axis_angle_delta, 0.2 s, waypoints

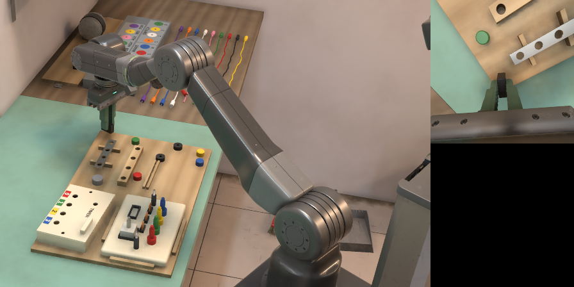R 785 -114 55, 0 0 -100, -9 100 0, 13. Base. Camera -423 990 1107, 50 -66 -56, -76 -64 8

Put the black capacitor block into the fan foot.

position: -2.9 1.9 2.6; rotation: 0.01 0.01 1.00 8.0; gripper: 0.0
base: 0.0 0.0 0.0
